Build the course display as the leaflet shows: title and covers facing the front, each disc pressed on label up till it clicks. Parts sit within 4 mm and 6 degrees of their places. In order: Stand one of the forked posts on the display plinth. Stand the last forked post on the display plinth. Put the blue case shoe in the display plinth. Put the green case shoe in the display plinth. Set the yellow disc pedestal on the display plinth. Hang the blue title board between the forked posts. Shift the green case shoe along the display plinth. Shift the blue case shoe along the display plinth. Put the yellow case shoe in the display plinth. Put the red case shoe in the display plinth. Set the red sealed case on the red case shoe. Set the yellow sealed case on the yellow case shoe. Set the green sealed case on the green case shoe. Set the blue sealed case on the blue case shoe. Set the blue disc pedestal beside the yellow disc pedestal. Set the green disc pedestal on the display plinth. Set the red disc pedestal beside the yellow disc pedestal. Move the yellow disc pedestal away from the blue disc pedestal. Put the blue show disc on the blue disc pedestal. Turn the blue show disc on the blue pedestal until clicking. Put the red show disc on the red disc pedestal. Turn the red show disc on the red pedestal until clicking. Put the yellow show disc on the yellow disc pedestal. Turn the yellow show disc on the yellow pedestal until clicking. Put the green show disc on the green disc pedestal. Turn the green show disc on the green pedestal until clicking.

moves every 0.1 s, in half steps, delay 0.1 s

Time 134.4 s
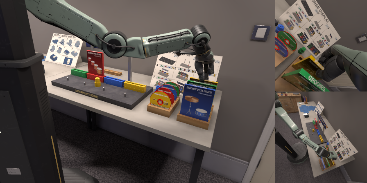C525 R588577453522597488547500588013t520539649i531570650m508572650r486549580e480532429

Rt500499500i500499500m500495500
Rm500494500
Rt501509498i499494498m500498499r500500499
Rt501517495i498491497m500496497r500500496
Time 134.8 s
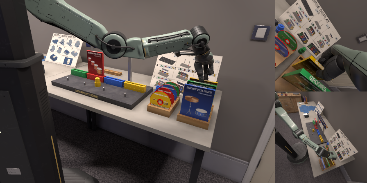C525 R588577453523597488547500588012t519537649i531569651m508567651r486549580e480532429

R500498500t502523493i498489496m499494496
R500484500t502520493m499493496r500500496
R500468500t502520494i498489496m499492496r500500497
R500454500r500500497
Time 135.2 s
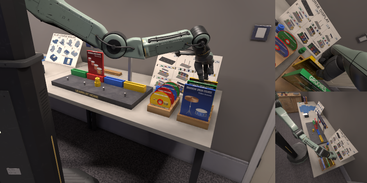C525 R588575453523597488547500588009t519540649i531567650m508568650r486549575e480531429

R498446501t502519494r500501497
R489436509r500501497
R477428522
R460426538501500497500r500501497
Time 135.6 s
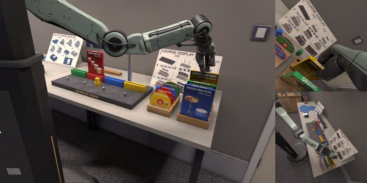C525 R587563454523597488547499588009t519540649i531567650m508568650r486550571e481530430

R445430552503500497500
R429438561503500497500
R421446567t503519494r500501498
R412462567501500502500
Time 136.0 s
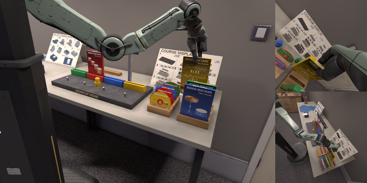C525 R574548466526596490547496588009t519540649i531567650m508568650r486550569e475539437

R406476563502500504500
R400494559
R394508558500502504500
R393518558498500505500
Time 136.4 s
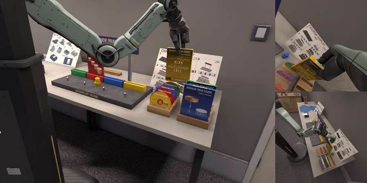C525 R553544480526596491547496588009t519540649i531567650m508568650r486551567e465549444

R394522558
R395524555497500503500
R395526555497500503500
R394526556
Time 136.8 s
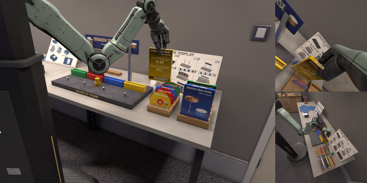C525 R530549492525596489548498588009t519540649i531567650m508568650r486551567e452560451

R395528555498498505500
R407526547
R422524540
R442522531
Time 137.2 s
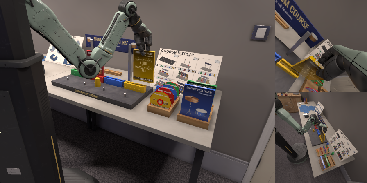C525 R509554503523597488547499588009t519540649i531567650m508568650r486551567e439567455

R459518521
R478514510498498501500
R493512503
hold
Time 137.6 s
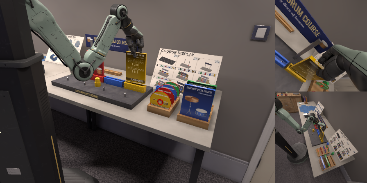C525 R502558507523596488546500589009t519540649i531567650m508568650r486551567e434569455

R500502500
hold
hold
hold
R495498504499502498500
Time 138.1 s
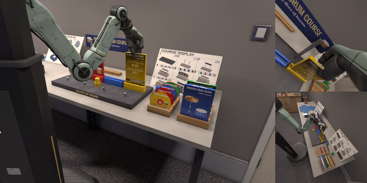C525 R502559507523597488546500589009t519540649i531567650m508568650r486551567e434569455

R493498508498502496500
R491500509497502495500
R490502507497504495500
R494508505498502496500
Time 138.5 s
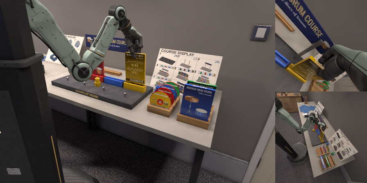C525 R500559508526596486548500588009t519540649i531567650m508568650r486551567e432570456

R498512501
R496510502
R495506503503500501500
R502508499505500506500
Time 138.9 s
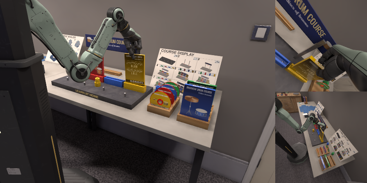C525 R499561509526595485548500588009t519540649i531567650m508568650r486551567e430571456

R513510494504500509500
R516514492503500507500
R511518495
R503520497501500502500
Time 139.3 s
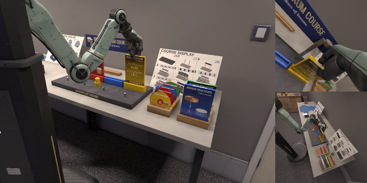C525 R502564508521597488548500588009t519540649i531567650m508568650r486551567e431571454

R499516498
R500510500
hold
hold
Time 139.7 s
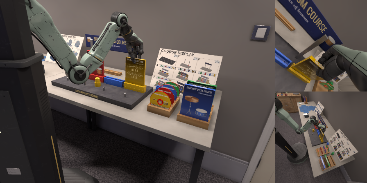C525 R502567508521597488548500588009t519540649i531567650m508568650r486551567e430572453

hold
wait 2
R499498498t503516495i498490496m500494497
Rt501506499i499496499m500498499
R500496500t500499500i500501500m500501500
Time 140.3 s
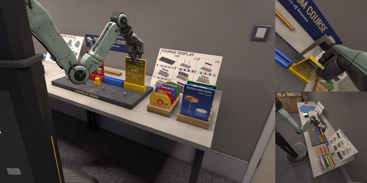C525 R502567508521597488548500588009t519540649i531567650m508569650r486551567e430572453

hold
R500496500i500501500m500501500
R500496500t500500499i500501500
R500488500t500498500i500503500m500503500
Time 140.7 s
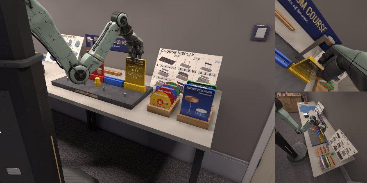C525 R502566508521597488548500588013t519538649i531569651m508570650r486551567e430571453

R500480500t500494500i500508500m500506500r500499503
R500472500t500491500i500511500m500510500r500499506
R502466499t500494500r500499506
R508464494499500498500t500498500r500499507
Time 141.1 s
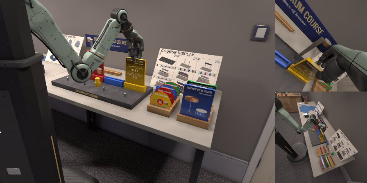C525 R502560508521597488548500588030t519530649i531579651m508579650r486550573e434569455

R520470486i500501499r500499506
R542476472497498495500r500499505
R562482458496498491500r500499503
R579484446495498489500
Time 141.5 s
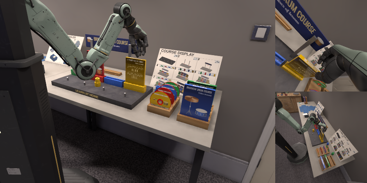C525 R511555502525596487547500588031t519531649i531580650m508581650r486549579e440566454

R591486438494498487500t500501500
R595488434494498483500
R594494432492500482500
R591500429491502480500
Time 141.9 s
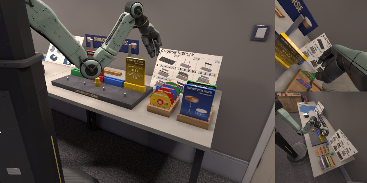C525 R532552487535592482546499589030t519532649i531580650m508581650r486548579e449563449

R589508426490502478500
R587516420488502479500
R584520419489502481500
R584524419492502482500
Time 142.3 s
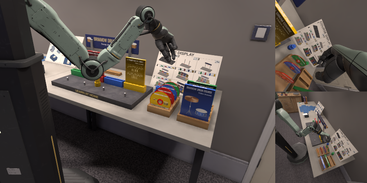C525 R551555470547584475547500588030t519532649i531580650m508581650r486548579e452562441

R584524419493500485500
R582526420494500487500
R580526421494500487500
R573524429494498487500
